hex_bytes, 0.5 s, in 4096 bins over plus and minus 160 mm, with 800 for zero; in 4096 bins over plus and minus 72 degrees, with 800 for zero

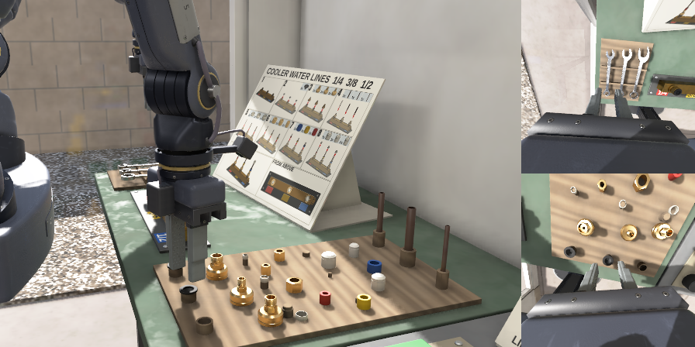R -91 293 651, 0 100 0, 63 0 -78, 36. L -264 181 1325, 0 100 0, 35 0 -94, 24. Base. Camera 1131, 0 26 97, 100 -1 0

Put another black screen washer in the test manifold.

80580591D800800800ABE800800800800800800C8C800800800
